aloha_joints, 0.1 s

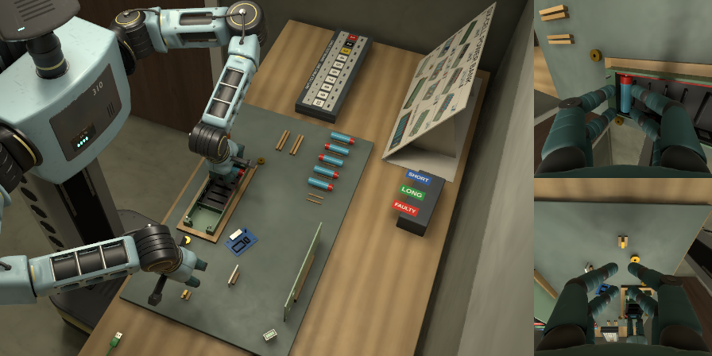R joints 106 53 -108 106 -68 71 39, 458 -158 104, -5 31 -95, -99 -14 1, 12, tips 19 -14 131, 19 14 131, -19 14 131, -19 -14 131. L joints 101 31 -109 115 -87 99 -1, 371 164 58, -7 43 -90, 10 -89 -44, 17, tips 19 17 130, 19 -17 130, -19 -17 131, -19 17 131. Torso joints 635. Base. Camera 890 -574 1199, -29 52 -80, 87 49 0
[1.764, 0.544, -1.911, 2.016, -1.515, 1.736, -0.020, 0.15, 0.019, 0.017, 0.130, 0.019, -0.017, 0.130, -0.019, -0.017, 0.131, -0.019, 0.017, 0.131, 1.858, 0.930, -1.884, 1.842, -1.179, 1.245, 0.683, 0.11, 0.019, -0.014, 0.131, 0.019, 0.014, 0.131, -0.019, 0.014, 0.131, -0.019, -0.014, 0.131, 0.635, 0.000, 0.000, 0.000]

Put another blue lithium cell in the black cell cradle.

[1.820, 0.619, -1.872, 2.028, -1.482, 1.769, -0.090, 0.20, 0.019, 0.019, 0.131, 0.019, -0.019, 0.131, -0.019, -0.019, 0.131, -0.019, 0.019, 0.131, 1.859, 0.930, -1.884, 1.843, -1.179, 1.245, 0.684, 0.10, 0.019, -0.014, 0.131, 0.019, 0.014, 0.131, -0.019, 0.014, 0.131, -0.019, -0.014, 0.131, 0.635, 0.000, 0.000, 0.000]
